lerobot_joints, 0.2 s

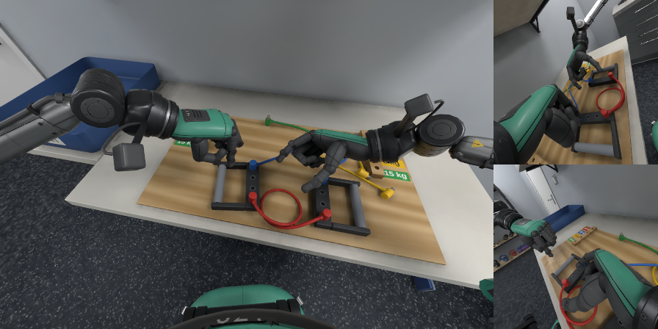R joints 50 89 -58 132 -49 33 -171, 352 -118 130, -36 74 -56, 92 40 -7, 48, tips 15 4 124, 15 89 126, 7 44 74, -10 40 66, -22 39 60. L joints 65 55 -58 130 85 -54 -3, 377 10 139, 1 -25 -97, -31 92 -24, 0, tips 21 -44 81, 18 -46 124, 6 -44 74, -10 -40 67, -23 -39 60. Torso joints 242. Base. Camera 135 -6 437, 61 -5 -79, -7 -100 1
{"right_j1.pos": 49.8, "right_j2.pos": 89.4, "right_j3.pos": -57.5, "right_j4.pos": 132.3, "right_j5.pos": -49.2, "right_j6.pos": 32.6, "right_j7.pos": -170.5, "right_grip.pos": 50, "right_thumb_x.pos": 15.4, "right_thumb_y.pos": 3.9, "right_thumb_z.pos": 124.3, "right_index_x.pos": 15.1, "right_index_y.pos": 89.3, "right_index_z.pos": 125.6, "right_middle_x.pos": 6.6, "right_middle_y.pos": 43.7, "right_middle_z.pos": 74.2, "right_ring_x.pos": -9.6, "right_ring_y.pos": 40.1, "right_ring_z.pos": 66.0, "right_little_x.pos": -21.5, "right_little_y.pos": 39.1, "right_little_z.pos": 59.7, "left_j1.pos": 65.4, "left_j2.pos": 55.1, "left_j3.pos": -58.4, "left_j4.pos": 130.4, "left_j5.pos": 85.5, "left_j6.pos": -54.1, "left_j7.pos": -2.9, "left_grip.pos": 0, "left_thumb_x.pos": 21.1, "left_thumb_y.pos": -43.7, "left_thumb_z.pos": 80.5, "left_index_x.pos": 17.8, "left_index_y.pos": -46.0, "left_index_z.pos": 123.9, "left_middle_x.pos": 6.1, "left_middle_y.pos": -43.7, "left_middle_z.pos": 74.2, "left_ring_x.pos": -10.0, "left_ring_y.pos": -40.4, "left_ring_z.pos": 66.5, "left_little_x.pos": -22.6, "left_little_y.pos": -38.5, "left_little_z.pos": 59.9, "t1.pos": 242.2, "forward.pos": 0.0, "left.pos": 0.0, "turn_left.pos": 0.0}

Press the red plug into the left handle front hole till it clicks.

{"right_j1.pos": 50.2, "right_j2.pos": 91.1, "right_j3.pos": -57.1, "right_j4.pos": 132.3, "right_j5.pos": -46.3, "right_j6.pos": 33.7, "right_j7.pos": -172.4, "right_grip.pos": 49, "right_thumb_x.pos": 15.4, "right_thumb_y.pos": 4.0, "right_thumb_z.pos": 124.4, "right_index_x.pos": 15.1, "right_index_y.pos": 89.5, "right_index_z.pos": 125.6, "right_middle_x.pos": 6.6, "right_middle_y.pos": 43.7, "right_middle_z.pos": 74.3, "right_ring_x.pos": -9.6, "right_ring_y.pos": 40.8, "right_ring_z.pos": 66.0, "right_little_x.pos": -21.2, "right_little_y.pos": 39.1, "right_little_z.pos": 59.1, "left_j1.pos": 66.6, "left_j2.pos": 55.5, "left_j3.pos": -57.8, "left_j4.pos": 130.5, "left_j5.pos": 85.2, "left_j6.pos": -55.5, "left_j7.pos": -1.1, "left_grip.pos": 0, "left_thumb_x.pos": 21.6, "left_thumb_y.pos": -43.8, "left_thumb_z.pos": 81.0, "left_index_x.pos": 17.0, "left_index_y.pos": -47.1, "left_index_z.pos": 124.7, "left_middle_x.pos": 6.1, "left_middle_y.pos": -43.7, "left_middle_z.pos": 74.1, "left_ring_x.pos": -10.0, "left_ring_y.pos": -39.7, "left_ring_z.pos": 66.8, "left_little_x.pos": -22.6, "left_little_y.pos": -38.6, "left_little_z.pos": 59.8, "t1.pos": 242.2, "forward.pos": 0.1, "left.pos": 0.0, "turn_left.pos": 0.0}
